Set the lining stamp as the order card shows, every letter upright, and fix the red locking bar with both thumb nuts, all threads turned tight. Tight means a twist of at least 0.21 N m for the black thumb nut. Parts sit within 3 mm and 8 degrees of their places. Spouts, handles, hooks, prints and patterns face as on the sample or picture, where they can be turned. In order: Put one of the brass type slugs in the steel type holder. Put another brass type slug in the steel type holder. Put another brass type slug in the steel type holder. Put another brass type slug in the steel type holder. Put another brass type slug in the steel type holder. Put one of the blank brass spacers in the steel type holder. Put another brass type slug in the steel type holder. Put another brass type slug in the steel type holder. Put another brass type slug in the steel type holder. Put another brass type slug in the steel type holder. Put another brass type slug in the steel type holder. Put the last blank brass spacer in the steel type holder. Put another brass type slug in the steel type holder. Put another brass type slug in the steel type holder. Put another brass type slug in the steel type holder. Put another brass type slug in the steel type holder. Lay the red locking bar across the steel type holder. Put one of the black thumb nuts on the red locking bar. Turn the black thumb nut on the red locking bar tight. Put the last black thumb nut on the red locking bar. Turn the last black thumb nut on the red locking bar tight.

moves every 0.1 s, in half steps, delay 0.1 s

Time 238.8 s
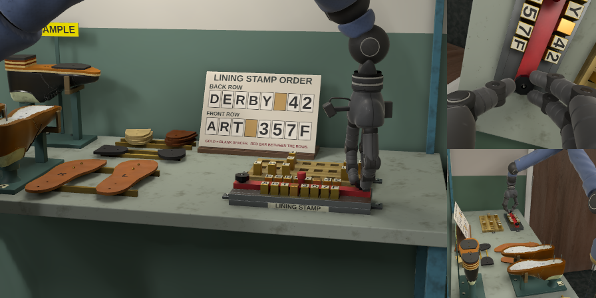C515 R568610605500600500514500599018t500480676i515521678m485519678e505471526

R494496501500600500500i500492497m500491497
R494496501500598500500
R494496501500598500500e519542488
R496496501500600500500
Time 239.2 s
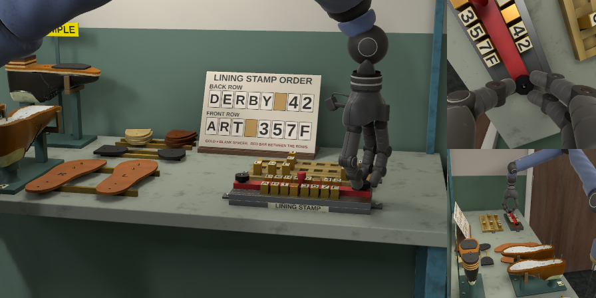C515 R567610605500600500578500562017t500480676i515521678m485520678e508480520

R496496501500578500500t500505499i500496499m500495499
R496496501500538500500t500499500i500499500m500499500
R496496499500512500500t500498500i500501500m500501500
Rt500497500i500502500m500502500
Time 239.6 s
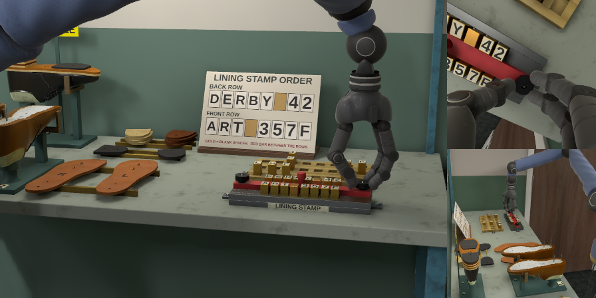C515 R567610606500600500598500521020t500479676i515522678m485521679e510484519

Rt500497500i500503500m500503500
Rt500497500
Ri500502499m500502499
R500496498500490500500
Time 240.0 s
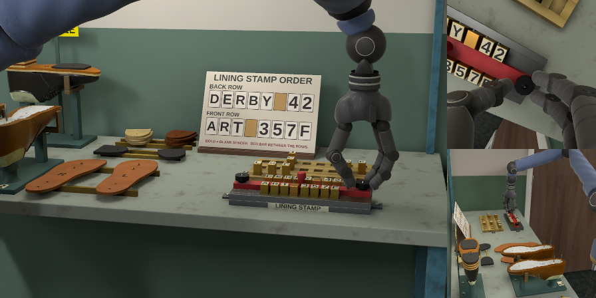C515 R567610606500600500598500520026t500476676i515525678m485524679e510484519

R500494498502472500500
R500494498502448500500t500499500i500499500
R501494496500422500500
R501496496500406500500t500499500e491470531
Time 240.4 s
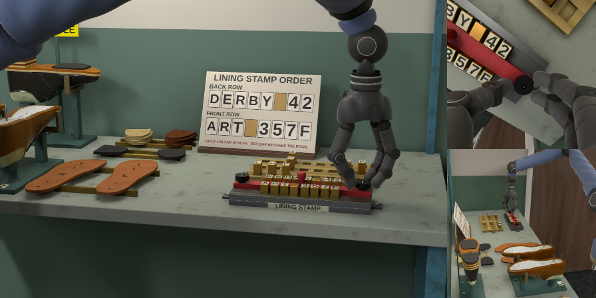C515 R567609605500600500588500548027t500475676i515525677m485525678e509480521

R501496496500404500500t500499500i500500501
R501496496500404498500
R500496498502404498500
R500494498500402500500e488470536
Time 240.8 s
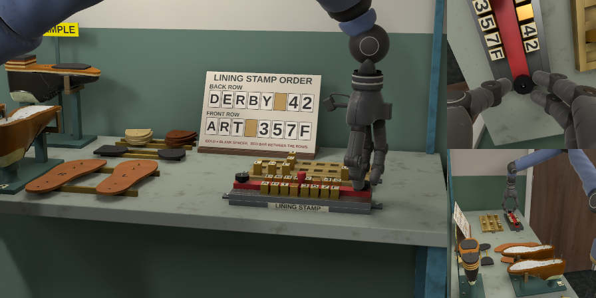C515 R568610605500600500533500595028t500474676i515525678m485525678e505471526

R500496498500404500500
R500496500500404500500
R500500498502404500500e488474542
R500498498502424498500t500504500i500494499m500496500
